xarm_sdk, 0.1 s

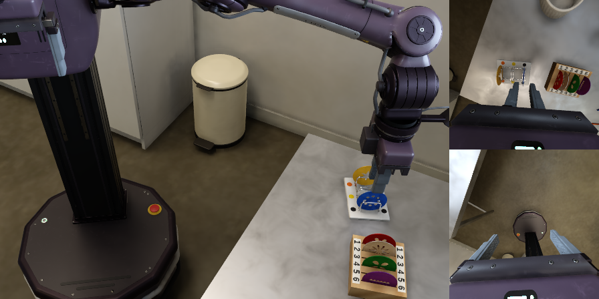R 372 62 319, 0 0 -100, 0 -100 0, 110. L 466 632 96, 0 0 -100, 98 -20 0, 22. Camera 1004 284 735, -71 10 -70, 13 99 0
right.set_servo_cartesian([371.9, 61.9, 318.7, 179.8, 0.2, 0.2])
right.set_gripper_position(850)
left.set_servo_cartesian([465.9, 631.5, 95.7, -179.9, -0.3, 78.3])
left.set_gripper_position(168)

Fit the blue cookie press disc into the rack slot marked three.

right.set_servo_cartesian([371.9, 62.0, 318.7, 179.8, 0.2, 0.2])
left.set_servo_cartesian([464.6, 631.8, 86.0, -179.8, -0.2, 78.1])
